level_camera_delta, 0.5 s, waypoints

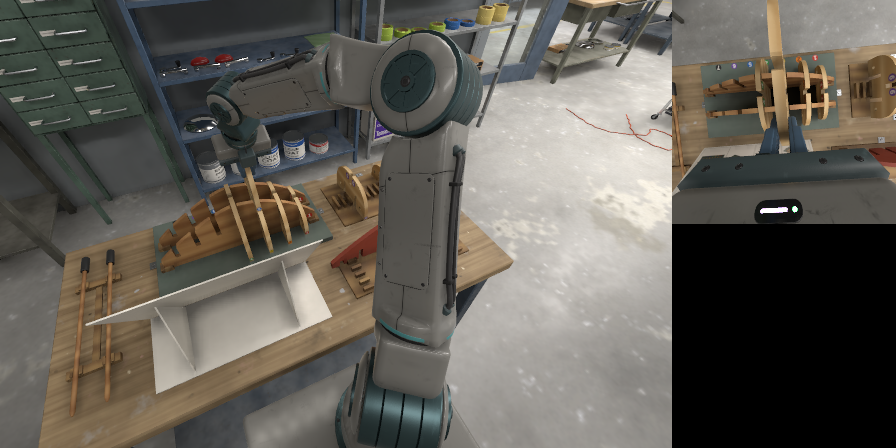R -211 464 596, -14 94 31, 91 0 42, 12. Base. Camera 1610, 0 74 67, 100 0 0

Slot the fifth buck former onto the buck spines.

R403505450502500501488
